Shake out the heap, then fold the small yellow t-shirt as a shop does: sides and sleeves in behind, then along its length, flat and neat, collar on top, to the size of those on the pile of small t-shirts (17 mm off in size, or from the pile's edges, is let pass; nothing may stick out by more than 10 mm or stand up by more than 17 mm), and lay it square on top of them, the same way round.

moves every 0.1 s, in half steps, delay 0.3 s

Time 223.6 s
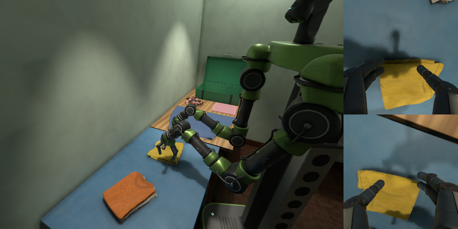C527 R513665490494600502600506495070t500456646i512543646m488543647e608644460 L496666438494600502409493541070t500544646i512457647m488457647e575637374

R484538512499510494500 L482538498499504494500
R493538507498506496500 L490534499
R498536500 L496532500
R500530496 L502526500
R501522494 L504520500
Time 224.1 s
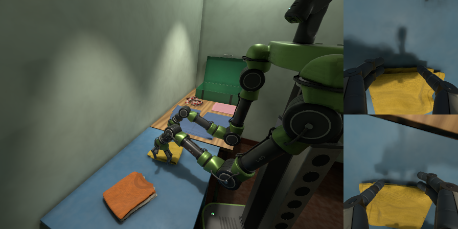C527 R507674495499600500599501487070t500456646i512543646m488543647e602643462 L489674438499600500410500543070t500544646i512457647m488457647e570635376

R501512494 L504510502
R501504494
R499500492 L503500504
R499498490
R499498488 L503498504
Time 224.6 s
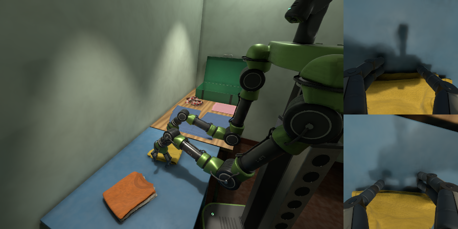C527 R506680495500600500599500486070t500456646i512543646m488543647e603644462 L488680439500600500410500544070t500544646i512457647m488457647e570635376

R499498488 L503498504
R497498488 L503498504
R498498486 L503500504
R496498483 L503498504
R496498483 L503498506
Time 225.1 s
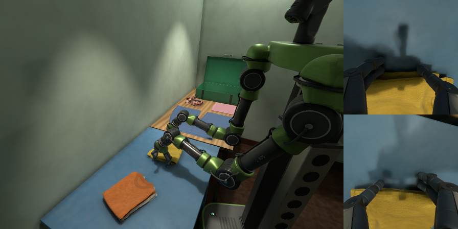C527 R506680493500600500599500486070t500456646i512543646m488543647e603644462 L488680440500600500410500544070t500544646i512457647m488457647e570634376

L503498504
R501498494
hold
hold
hold
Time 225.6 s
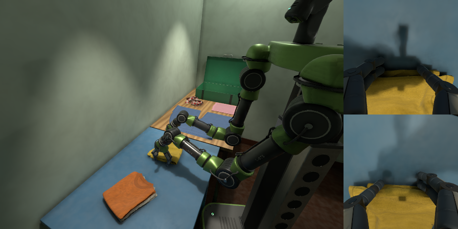C527 R505680490500600500599500486070t500456646i512543646m488543647e603644462 L489680441500600500410500544070t500544646i512457647m488457647e570634377

hold
R502498496 L502498496
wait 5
L500482496
L501464494498500500500
L500452498
L503454504
L506462513
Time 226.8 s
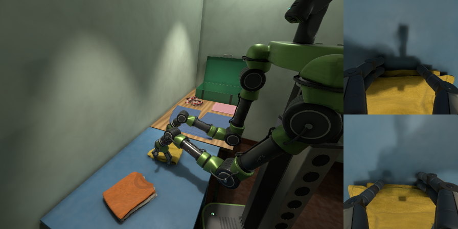C527 R505680490500600500599500486070t500456646i512543646m488543647e603644462 L489680441500600500410500544070t500544646i512457647m488457647e570634377

L510470519
L512482532500496500500
L515492542500492500500
L516500548500490500500
L517502546500490500500
